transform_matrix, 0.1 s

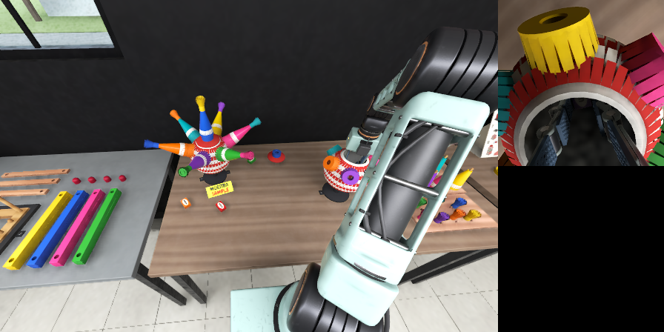R 472 -299 120, 0 0 -100, -44 -90 0, 30. Base. Camera 1 129 661, 70 -5 -71, -7 -100 0
matrix: 0.896 -0.444 0.005 0.472 -0.444 -0.896 -0.001 -0.299 0.005 -0.001 -1.000 0.120; gripper: 0.030
base: 0.000 0.000 0.000

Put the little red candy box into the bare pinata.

matrix: 0.896 -0.444 0.006 0.472 -0.444 -0.896 -0.001 -0.299 0.006 -0.001 -1.000 0.131
